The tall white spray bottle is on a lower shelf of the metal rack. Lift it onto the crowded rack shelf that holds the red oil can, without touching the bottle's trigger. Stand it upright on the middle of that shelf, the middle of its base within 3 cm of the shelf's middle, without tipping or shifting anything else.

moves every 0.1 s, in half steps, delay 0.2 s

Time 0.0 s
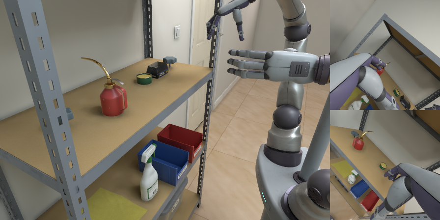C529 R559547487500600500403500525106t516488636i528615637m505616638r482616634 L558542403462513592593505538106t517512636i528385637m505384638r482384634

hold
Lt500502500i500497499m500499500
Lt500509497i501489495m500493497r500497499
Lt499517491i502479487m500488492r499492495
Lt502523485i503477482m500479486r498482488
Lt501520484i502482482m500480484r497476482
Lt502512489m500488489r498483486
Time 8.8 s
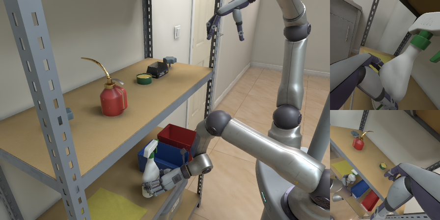C529 R559547487500600500403500525106t516488636i528615637m506616638r482616634 L485701451424547545551500586096t514508637i527396638m505395638r484401634

hold
L518480490502496499500
L537460479502492499500
L552446472502492499500t507462503r500504500
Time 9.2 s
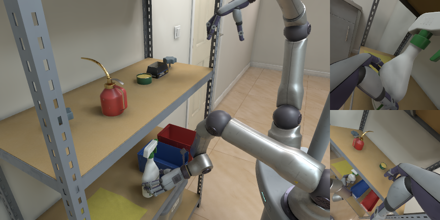C529 R559547487500600500403500525106t516488636i528615637m506616638r482616634 L485701451424547545551500586096t515508637i527396638m506395638r484401634

L559442468502492499500
L567432465503492501500
L570424464500492500500
L567420467500492500500r499503500
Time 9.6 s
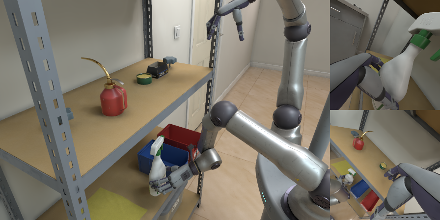C529 R559547487500600500403500525106t516488636i528615637m506616638r482616634 L495691445422547541546499589096t517509637i527396638m506396638r484402634

L566416472500492500500
L560412476500494500500
L552406479500496500500
L545402483
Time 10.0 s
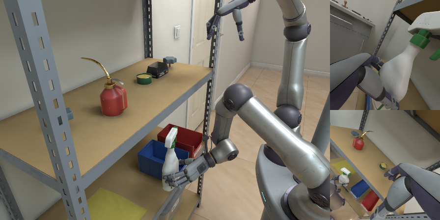C529 R559547487500600499403501525106t516488636i528615637m506616638r482616634 L510675438420547537541498591096t517509637i527396638m506396638r484402634

L540396487501498502500
L530396490
L523394494500500500500
L518392498500502500500
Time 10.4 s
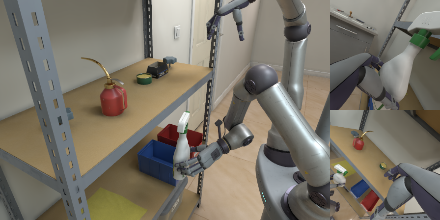C529 R559547487500600499403500525106t516488636i528615637m505616638r482616634 L520654434419547535539498592096t517509637i527396638m505396638r484402633

L516392499500504500500
L513392500501506502500t504462503r499502500
L507392502501508502500
L502392506501508502500
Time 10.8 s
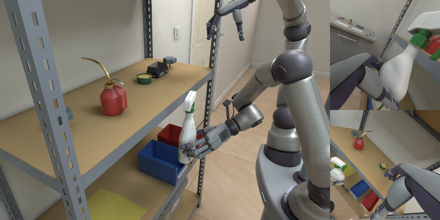C529 R559547487500600499403500525106t516488636i528615637m505616638r482616634 L524630433419547535539498592096t517509637i527396638m505396638r484402633

L498390507501508502500r499503501
L492392509500510500500
L489392512502512499500r499504500
L482392516503514501500
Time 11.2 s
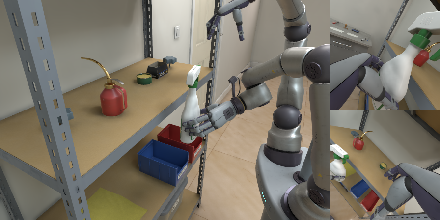C529 R559547488500600499403500525106t516488636i528615637m505616638r482616634 L525607434421547540544499590096t516509637i527396638m506396638r484401634

L477396518501514502500
L464400525501514502500
L454410532501516502500r499503500
L439422539501518504500
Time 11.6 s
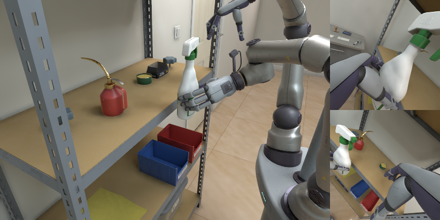C529 R559547487500600500403500525106t516488636i528615637m505616638r482616634 L521584437426548547553498585096t516509637i527396638m505396638r484402634

L429436547503518503500
L420454552503518501500
L413468556501518502500
L411484557501516502500
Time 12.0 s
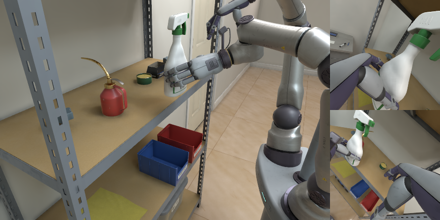C529 R559547487500600500403500525106t516488636i528615637m506616638r482616634 L509567446432547556563499578096t516509637i527396638m506396638r484402634

L409496557503516501500
L409506557503516501500
L411516557503514501500t505463503r499503500
L417524555503514503500r499503500
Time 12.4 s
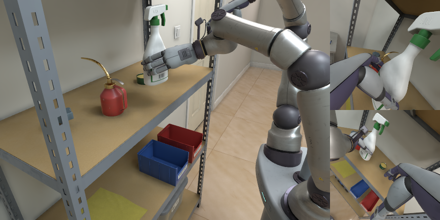C529 R559547487500600500403500525106t516488636i528615637m505616638r482616634 L490564459440548564572499569096t516509637i527396638m506396638r484402634

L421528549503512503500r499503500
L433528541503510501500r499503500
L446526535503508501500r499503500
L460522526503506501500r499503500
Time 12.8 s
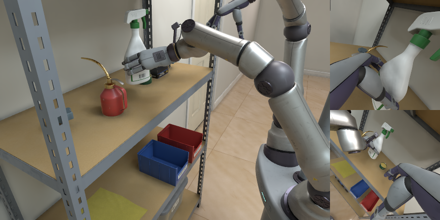C529 R559547487500600500403500525106t516488636i528615637m506616638r482616634 L471569471446548570579499562096t516509637i527396638m506396638r484402634

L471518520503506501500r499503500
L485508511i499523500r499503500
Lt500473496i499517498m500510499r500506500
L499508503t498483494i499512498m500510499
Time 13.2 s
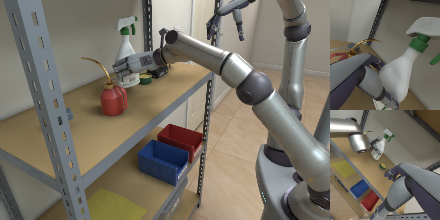C529 R559547487500600500403500525106t516488636i528615637m506616638r482616634 L462573476450546573582499557070t519491640i526406639m506404637r484403634

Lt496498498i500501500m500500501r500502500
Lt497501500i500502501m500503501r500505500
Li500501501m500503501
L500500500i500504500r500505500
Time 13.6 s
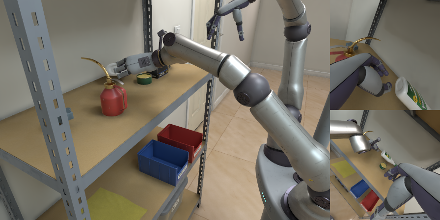C529 R559547488500600500403500525106t516488636i528615637m506616638r482616634 L461575477450546573582499557027t518463636i525425637m506415637r485409634

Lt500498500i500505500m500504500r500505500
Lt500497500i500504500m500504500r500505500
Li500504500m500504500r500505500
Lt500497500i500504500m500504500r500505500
